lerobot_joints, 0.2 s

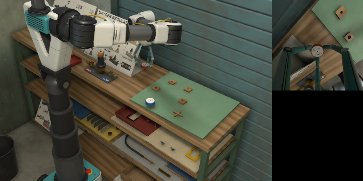R joints 79 31 -99 99 77 -77 -124, 571 -84 930, 0 0 -100, -97 -26 0, 44, tips 0 -29 199, 24 14 199, -25 14 199. Torso joints 496. Base. Camera -761 -1120 1971, 62 52 -59, 64 -77 1
{"j1.pos": 78.6, "j2.pos": 31.0, "j3.pos": -99.4, "j4.pos": 99.2, "j5.pos": 77.1, "j6.pos": -76.7, "j7.pos": -124.5, "grip.pos": 25, "thumb_x.pos": 0.0, "thumb_y.pos": -28.7, "thumb_z.pos": 198.7, "index_x.pos": 23.8, "index_y.pos": 13.9, "index_z.pos": 199.1, "middle_x.pos": -24.7, "middle_y.pos": 13.8, "middle_z.pos": 199.0, "t1.pos": 496.1, "forward.pos": 0.0, "left.pos": 0.0, "turn_left.pos": 0.0}

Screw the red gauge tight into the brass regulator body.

{"j1.pos": 81.1, "j2.pos": 35.2, "j3.pos": -99.2, "j4.pos": 111.6, "j5.pos": 77.4, "j6.pos": -79.5, "j7.pos": -122.3, "grip.pos": 17, "thumb_x.pos": 0.0, "thumb_y.pos": -19.4, "thumb_z.pos": 196.5, "index_x.pos": 11.0, "index_y.pos": 6.4, "index_z.pos": 194.8, "middle_x.pos": -10.9, "middle_y.pos": 5.9, "middle_z.pos": 194.8, "t1.pos": 496.5, "forward.pos": 0.0, "left.pos": 0.1, "turn_left.pos": 0.0}
